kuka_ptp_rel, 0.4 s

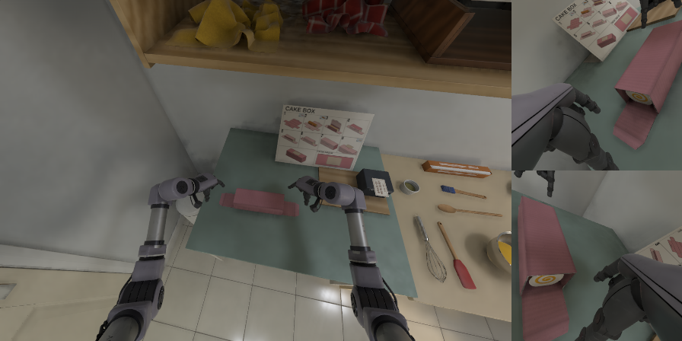R joints 18 16 85 -141 70 143, 557 -196 76, 4 4 -100, 82 56 5, 61, tips 15 -5 125, 25 99 126, 5 44 74, -11 40 66, -27 38 60. L joints 21 14 81 -140 71 138, 570 189 78, 4 -4 -100, -79 61 -5, 55, tips 15 1 126, 25 -94 127, 5 -44 74, -11 -40 66, -27 -38 59. Torso joints 566. Base. Head 0 57. Camera 230 0 786, 54 0 -84, 0 -100 0

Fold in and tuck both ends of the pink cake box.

R: PTP_REL {A1 -4.06, A2 0.26, A3 1.74, A4 -1.17, A5 -2.78, A6 1.78}
R: GRIP(50.2)
R: SET_thumb({thumb_x -0.1, thumb_y 0.0, thumb_z -2.9})
R: SET_index({index_x -1.0, index_y -0.3, index_z -2.2})
R: SET_middle({middle_x 0.0, middle_y 0.0, middle_z 1.1})
R: SET_little({little_x -0.2, little_y 0.1, little_z 0.2})
L: PTP_REL {A1 -0.07, A2 -1.10, A3 -4.20, A4 0.80, A5 -1.75, A6 -5.33}
L: GRIP(46.6)
L: SET_thumb({thumb_x 0.0, thumb_y -10.1, thumb_z -4.2})
L: SET_index({index_x -1.6, index_y 7.2, index_z -0.6})
